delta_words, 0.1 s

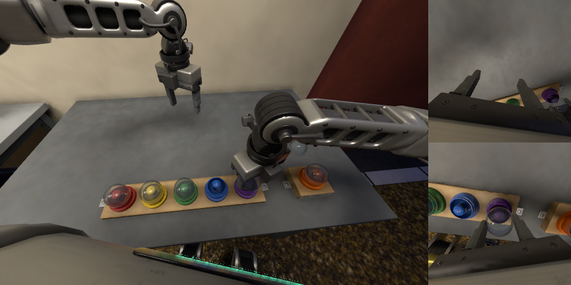R 97 352 163, 0 100 -1, 89 0 46, 54. L -92 273 376, 0 100 0, 89 -1 -46, 80. Base. Head 10 51. Camera 430, 0 77 63, 100 0 0

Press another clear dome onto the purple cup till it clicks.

R left 2 down 14 away 3 tipaway 0 close 5 L right 0 B500500500 E499500
